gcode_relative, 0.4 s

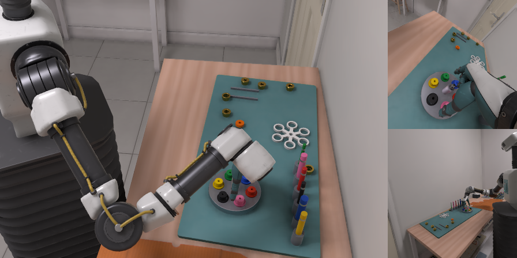R 425 -336 74, -11 8 -99, 58 82 0, 72, tips 15 -13 123, 15 106 124, 6 44 75, -10 40 65, -22 40 58. Base. Camera 29 -974 970, 28 66 -69, 92 -39 0

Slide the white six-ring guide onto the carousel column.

G91 G1 X27.0 Y13.8 Z33.5 A-0.7 B-0.4 C-3.1 S42.6
M100 (thumb) 0.1 22.1 -7.4
M100 (index) -0.1 -17.9 -2.9
M100 (little) 0.7 -1.0 1.1
